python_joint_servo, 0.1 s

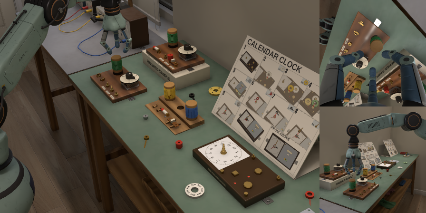R joints -32 47 50 -6 75 28, 545 338 139, 0 -1 -100, 100 9 0, 50, tips 0 -33 147, 29 16 147, -29 16 147. Torso joints 221. Camera -102 -1228 979, 38 74 -56, 87 -50 -6
arm.servo_j([-0.554, 0.814, 0.878, -0.107, 1.305, 0.485])
arm.gripper.move(0.050)
arm.move_thumb(0.000, -0.033, 0.147)
arm.move_index(0.029, 0.016, 0.147)
arm.move_middle(-0.029, 0.016, 0.147)
torso.move(0.221)

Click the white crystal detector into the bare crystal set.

arm.servo_j([-0.475, 0.692, 1.076, -0.107, 1.204, 0.433])
arm.move_index(0.029, 0.017, 0.147)
arm.move_middle(-0.029, 0.017, 0.147)
